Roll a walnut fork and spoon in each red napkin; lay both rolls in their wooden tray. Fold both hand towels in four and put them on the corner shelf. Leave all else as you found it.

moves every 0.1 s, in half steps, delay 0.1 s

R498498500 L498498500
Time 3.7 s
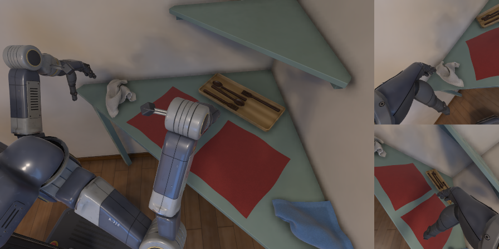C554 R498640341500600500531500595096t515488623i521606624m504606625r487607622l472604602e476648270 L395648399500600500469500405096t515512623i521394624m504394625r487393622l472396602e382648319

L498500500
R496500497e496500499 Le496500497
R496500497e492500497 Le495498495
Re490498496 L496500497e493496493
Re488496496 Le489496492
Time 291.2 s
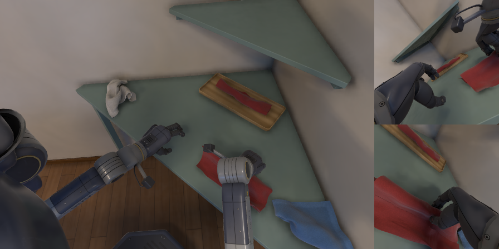C554 R535688331500600500568500574014t514525625i524554626m506555625r490542556l478542551e521664238 L478670350540582541443557441054t515488624i523418625m506419625r490460566l478461559e379665274

hold
hold
R498492498498500502500
R498484500497500504500
R500480502497498504500
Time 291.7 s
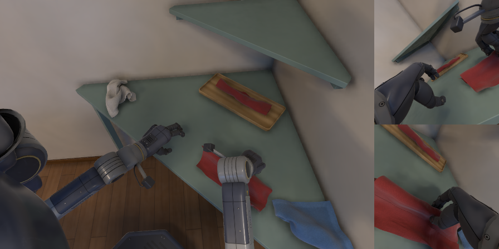C554 R535688331500600500567501574014t514525625i524554626m506555625r490542556l478542551e522663238 L478670350540582541443557441054t515488624i523418625m506419625r490460566l478461559e379665274

R500482500495500503500
R502484500495500503500
R500484502495500503500
R502484502495500503500
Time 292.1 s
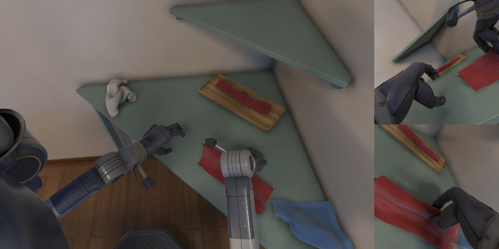C554 R535684331497600497567505574014t514525625i524554626m506555625r490542556l478542551e525661241 L478670350540582541443557441054t515488624i523418625m506419625r490460566l478461559e379665274

R500484502495500505500
R502486502493500507500
R504486503491498509500
R503484505488498510500
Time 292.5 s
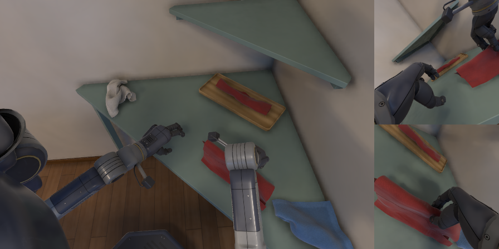C554 R536680332492599492567511574014t514525625i524554626m506555625r490542556l478542551e528658245 L478670350540582541443558441054t515488624i523418625m506419625r490460566l478461559e379665274

R503484507488500510500
R503486507488500510500
R503486507488498510500
R503484507488498510500
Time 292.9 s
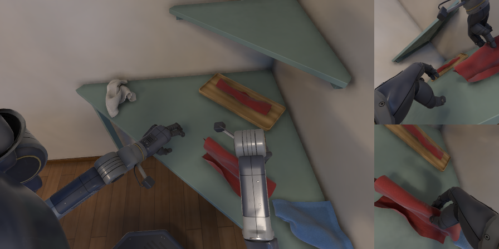C554 R536678333486598484565521573014t514525625i524554626m506555625r490542556l478542551e532653251 L478670350540582541443557441054t515488624i523418625m506419625r490460566l478461559e379665274

R503486509490500511500
R503486507491500509500e514472525
R503486507491500509500
R501492504493500505500
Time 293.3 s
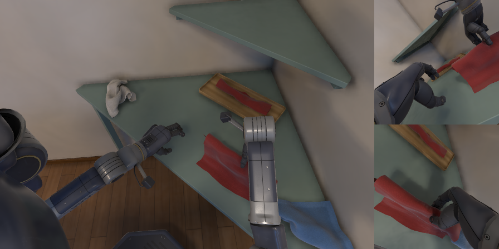C554 R537674335478594475562534571014t514525625i524554626m506555625r490542556l478542551e535648257 L478670350540582541443558441054t515488624i523418625m506419625r490460566l478461559e379664274

R500496502
hold
hold
hold
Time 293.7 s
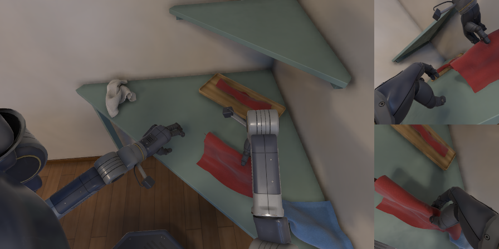C554 R537673335475593472561537570014t514525625i524554626m506555625r490542556l478542551e536646259 L478670350540582541443557441054t515488624i523418625m506419625r490460566l478461559e379664274

hold
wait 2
R500496500495500505500 L512494488505498497500
R502492502491500509500 L526488478507498493500
R503488505488500510500 L532486475509498493500
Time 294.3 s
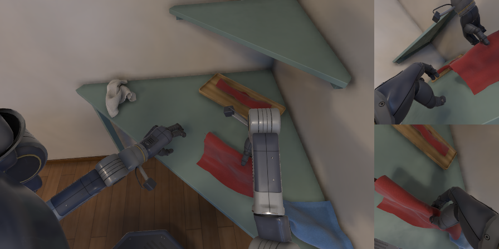C554 R537673335473591470560541569014t514525625i524554626m506555625r490542556l478542551e536645259 L480669349541580543444560442055t515488624i523418625m506419625r490460566l478461559e379664273

R501488504488500510500 L536486475509496493500
R501488504488500510500 L536486475507496491500
R501488504491500509500 L536486475507498491500
R500488502491500509500 L536486475509498491500
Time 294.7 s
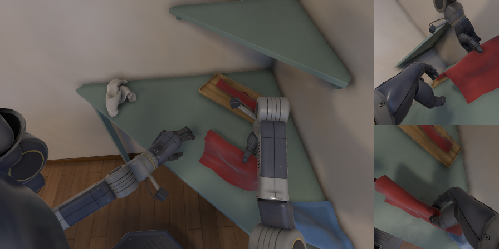C554 R538670336466586462557551565014t514525625i524554626m506555625r490542556l478542551e537640265 L488666344544575549449566444055t515488624i523418625m506419625r490460566l478461559e383665270

R500488502488500510500 L538486478509496491500
R501488504488500510500 L540486478509498491500
R501488504491500509500 L540488476512500490500
R501488504491500509500 L542488476514500488500
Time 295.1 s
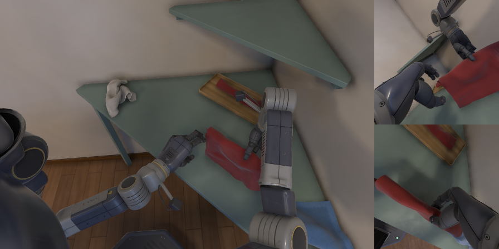C554 R538668337460580455552561560014t514525625i524554626m506555625r490542556l478542551e537635270 L497663339548568555455573449055t515488624i523418625m506419625r490460566l478461559e388667273

R502488502488500510500 L544486477514500488500
R501488504488500510500 L546486477512500488500
R499490504491500509500 L542490478512500490500
R500494502495500505500 L524494488
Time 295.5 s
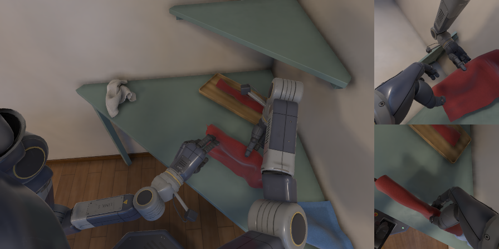C554 R539665338454572448548569554014t514525625i524554626m506555625r490542556l478542551e536630275 L508660334553558562462582456055t515488624i523418625m506419625r490460566l478461559e393672285

L507498495502502498500
hold
hold
hold
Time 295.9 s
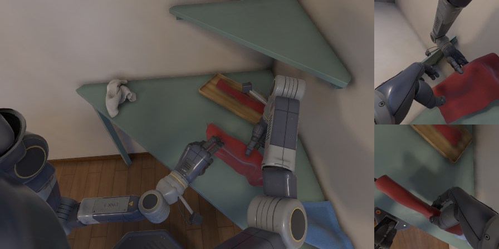C554 R539665338453571447546571554014t514525625i524554626m506555625r490542556l478542551e536628277 L510659333555556563463583458055t515488624i523418625m506419625r490460566l478461559e395673291

hold
hold
hold
hold
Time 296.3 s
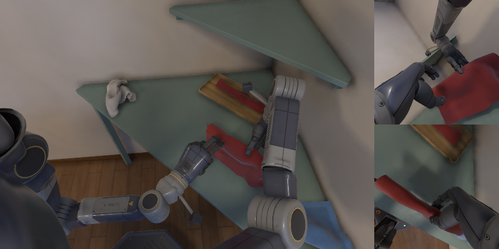C554 R539665338453571447546571554014t514525625i524554626m506555625r490542556l478542551e536629277 L510659333555556562463583458055t515488624i523418625m506419625r490460566l478461559e395673291

hold
R498498498
hold
hold
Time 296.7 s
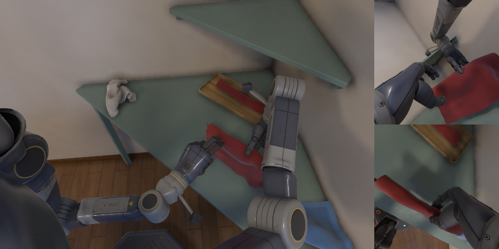C554 R539665338453571447546571554014t514525625i524554626m506555625r490542556l478542551e536629277 L510659333555556562463583458055t515488624i523418625m506419625r490460566l478461559e395673291

hold
hold
hold
hold
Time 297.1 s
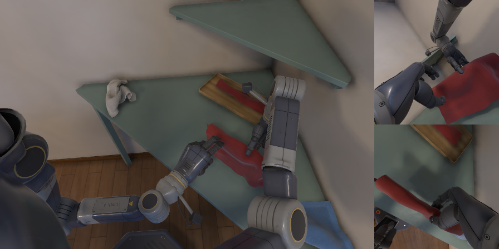C554 R539665338453571447546571554014t514525625i524554626m506555625r490542556l478542551e536629276 L510659333555556562463583458055t515488624i523418625m506419625r490460566l478461559e395673291

hold
hold
L500498500
L510498504500500498500
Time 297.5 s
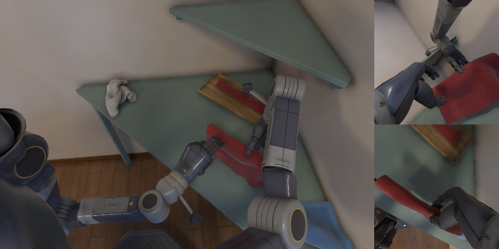C554 R539665338453571447546571554014t514525625i524554626m506555625r490542556l478542551e536629276 L510659333555556562463583458055t515488624i523418625m506419625r490460566l478461559e395673291

L519500507
L525502508
L525502510502500498500
L523500510
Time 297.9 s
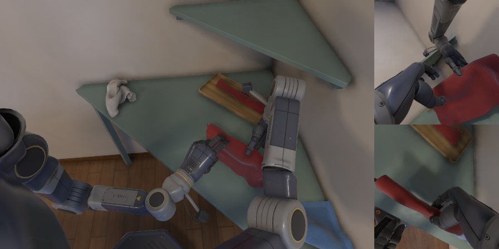C554 R539665338453571447546571554014t514525625i524554626m506555625r490542556l478542551e536629276 L514659335555555563464583459055t515488624i523418625m506419625r490460566l478461559e401674306

L521500507
L517500507502500498500
L515500508
L513500510
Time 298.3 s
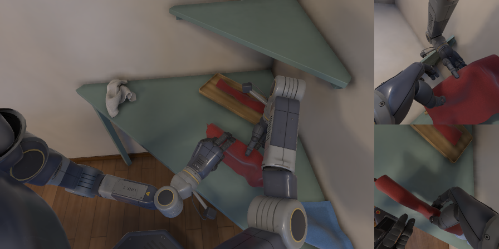C554 R539665338453571447546571554014t514525625i524554626m506555625r490542556l478542551e536629276 L519660337556553564465585460055t515488624i523418625m506419625r490460566l478461559e407673318

L510500512
L508504511
L509504509
L509504509
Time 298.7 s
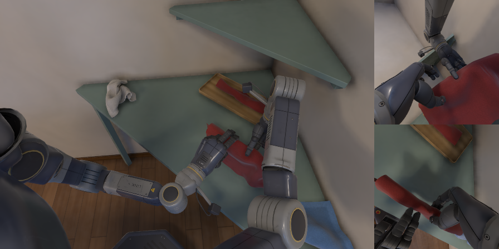C554 R539665338453571447546571554014t514525625i524554626m506555625r490542556l478542551e536629276 L522660340556553564465585460055t515488624i523418625m506419625r490460566l478461559e410672321

L509504509
L509506509
L507508507
L507508507
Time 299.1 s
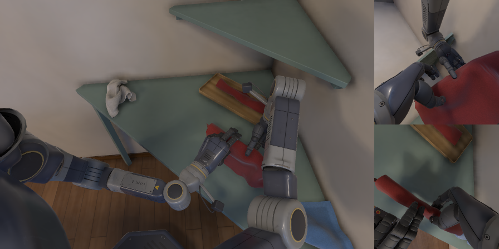C554 R539665338453571447546571554014t514525625i524554626m506555625r490542556l478542551e536629276 L525662342556553564465585460055t515488624i523418625m506419625r490460566l478461559e412671323

L505508507
L505508505
L503508505
L502504502
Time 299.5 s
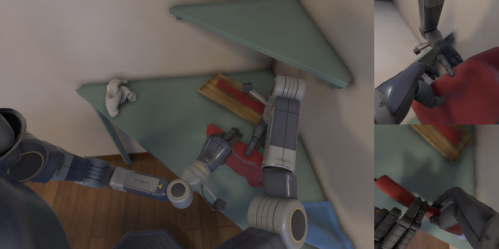C554 R539665338453571447546571554014t514525625i524554626m506555625r490542556l478542551e536629276 L526664344556553564465585460055t515488624i523418625m506419625r490460566l478461559e413671324

hold
L498500500
hold
hold
hold
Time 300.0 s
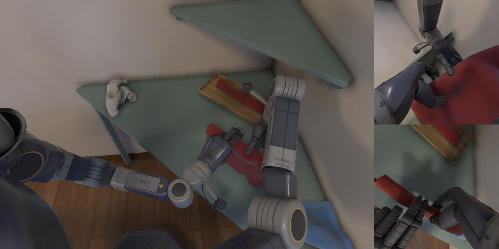C554 R539665338453571447546571554014t514525625i524554626m506555625r490542556l478542551e536629276 L526665344556553564465585460055t515488624i523418625m506419625r490460566l478461559e413671324

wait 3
L496498497
L497496495t500494500i500504500m500504500
Li500505500
Lt500494500m500505500
Lt500495500i500505500m500505500
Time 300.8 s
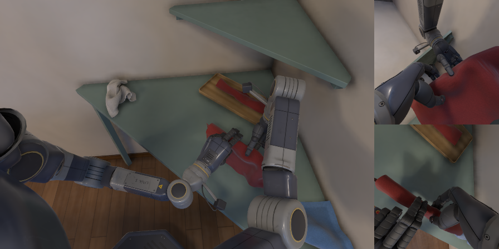C554 R539665338453571447546571554014t514525625i524554626m506555625r490542556l478542551e536629276 L526664344556553564465585460051t515486624i523420625m506420625r490460566l478461559e413671324

Li500505500
Lt500496500i500505500m500504500
Lt500496500i500505500m500504500
Lt500496500i500505500m500504500
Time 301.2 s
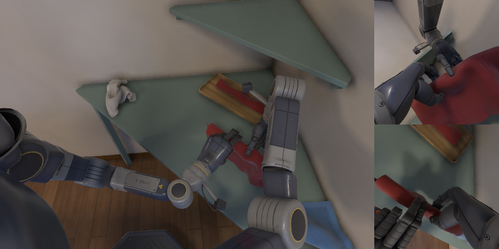C554 R539665338453571447546571554014t514525625i524554626m506555625r490542556l478542551e536629276 L526664344556553564465585460038t515479625i523427625m506426625r490460566l478461559e413671324

Lt500496500i500505500m500504500
Lt500495500i500505500m500504500
Lt500495500i500505500m500504500
Lt500495500i500505500m500504500
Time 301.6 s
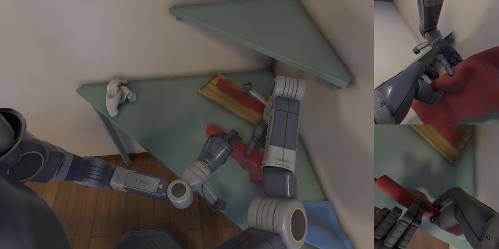C554 R539665338453571447546571554014t514525625i524554626m506555625r490542556l478542551e536629276 L526664344556553564465585460028t515475625i523433625m506431625r490460566l478461559e413671324

Lt500495500i500505500m500504500
Lt500495500i500505500m500504500
Lt500495500i500505500m500504500
Lt500495500i500506500m500504500
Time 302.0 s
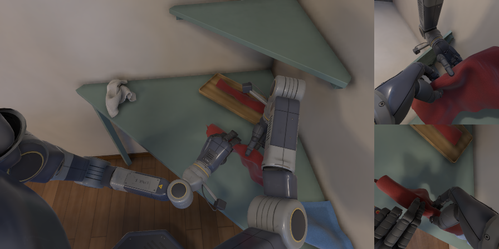C554 R539665338453571447546571554014t514525625i524554626m506555625r490542556l478542551e536629276 L526664344556553564465585460017t515469625i523438626m506436625r490460566l478461559e413671324

Lt500494499i500506499m500504500
Lt500493499i500508499m500504500
Lt500497499i500504499m500505500
Li499503499m500505500
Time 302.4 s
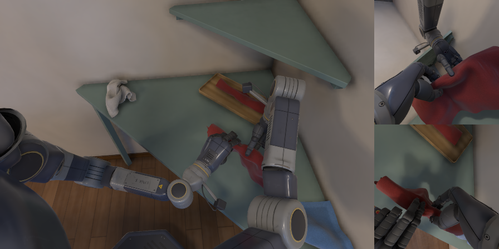C554 R539665338453571447546571554014t514526625i524554626m506555625r490542556l478542551e536629276 L526664344556553564465585460013t515468625i525441626m506440625r490460566l478461559e413671324

Lm500506500
Lm500506499
Lm500507499
Lm500508499
